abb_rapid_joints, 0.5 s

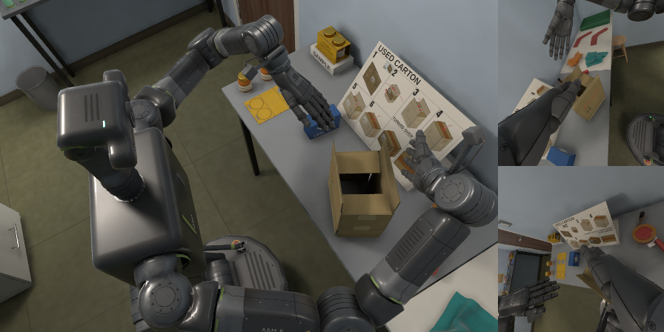R joints 77 23 -39 67 101 -92 67, 529 -48 454, -54 79 -28, 72 27 -63, 30, tips 55 104 75, 27 143 96, 4 154 102, -18 145 97, -40 121 88. L joints 76 50 -46 116 95 -92 25, 381 150 390, -22 -8 -97, -72 68 11, 30, tips 55 -104 74, 27 -144 97, 4 -154 102, -18 -145 98, -40 -123 85. Torso joints 357. Base. Camera 224 -385 1123, 2 51 -86, 95 -27 -14
T_ROB_R: MoveAbsJ [77.3,23.2,-38.6,66.7,100.5,-92.4,67.4], vmax, fine, tool0;
T_ROB_R: g_MoveTo 29.7;
T_ROB_R: Set_thumb [55.4,103.8,74.7];
T_ROB_R: Set_index [26.5,143.2,96.5];
T_ROB_R: Set_middle [4.3,153.7,101.8];
T_ROB_R: Set_ring [-17.6,145.0,97.5];
T_ROB_R: Set_little [-39.7,120.9,87.9];
T_ROB_L: MoveAbsJ [76.5,49.6,-45.8,116.0,94.9,-91.5,25.4], vmax, fine, tool0;
T_ROB_L: g_MoveTo 30.0;
T_ROB_L: Set_thumb [55.2,-103.8,74.3];
T_ROB_L: Set_index [26.6,-143.5,97.0];
T_ROB_L: Set_middle [3.9,-154.0,101.8];
T_ROB_L: Set_ring [-17.8,-144.9,97.5];
T_ROB_L: Set_little [-39.8,-123.2,85.0];
Set_torso [357.1];
Set_base [0.0,0.0,0.0];

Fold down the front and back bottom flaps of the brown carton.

T_ROB_R: MoveAbsJ [76.4,23.7,-37.7,67.5,101.4,-92.3,66.4], vmax, fine, tool0;
T_ROB_R: g_MoveTo 29.8;
T_ROB_R: Set_thumb [55.5,104.2,75.1];
T_ROB_R: Set_index [26.5,143.0,96.6];
T_ROB_R: Set_ring [-17.4,145.0,97.1];
T_ROB_R: Set_little [-40.2,122.3,85.6];
T_ROB_L: MoveAbsJ [77.5,49.7,-46.1,116.7,95.0,-93.6,23.1], vmax, fine, tool0;
T_ROB_L: g_MoveTo 30.4;
T_ROB_L: Set_thumb [54.7,-103.9,74.5];
T_ROB_L: Set_index [26.5,-144.3,96.6];
T_ROB_L: Set_middle [3.9,-154.2,101.2];
T_ROB_L: Set_ring [-18.0,-144.9,97.5];
T_ROB_L: Set_little [-39.8,-123.1,85.0];
